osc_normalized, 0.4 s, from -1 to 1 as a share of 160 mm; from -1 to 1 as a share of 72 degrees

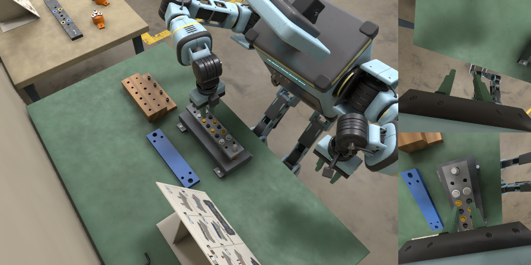R 460 -87 140, 0 0 -100, -99 10 0, 26. L 370 333 173, 0 1 -100, 0 -100 -1, 42. Base. Camera 916 437 1028, -35 -44 -82, -76 65 -3

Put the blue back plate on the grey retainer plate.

[0.570, -0.022, 0.069, 0.001, 0.000, 0.007, -0.35, 0.000, 0.000, 0.000, 0.000, 0.000, 0.000, 0.23, 0.000, 0.000, 0.000]
